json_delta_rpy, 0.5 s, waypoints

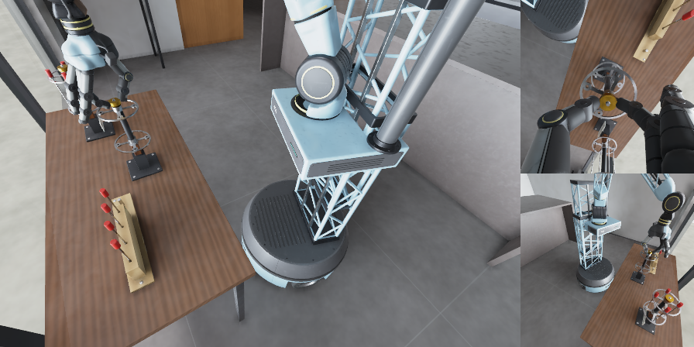R 665 -87 1030, 0 0 -100, 77 64 0, 26, tips 0 -25 175, 30 102 174, 0 24 177, -30 94 176. Base. Camera 396 605 1422, -18 -64 -75, -98 21 5

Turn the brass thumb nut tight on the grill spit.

{"arm": {"position": {"x": 0.1, "y": 0.2, "z": 0.7}, "rotation": {"roll": 0.1, "pitch": -0.1, "yaw": -20.3}, "grip": 0.07, "thumb": {"thumb_x": 0.0, "thumb_y": 9.1, "thumb_z": -3.0}, "index": {"index_x": 0.0, "index_y": 5.7, "index_z": -3.9}, "middle": {"middle_x": 0.0, "middle_y": -14.1, "middle_z": -4.0}, "ring": {"ring_x": 0.0, "ring_y": 0.1, "ring_z": 0.0}}}
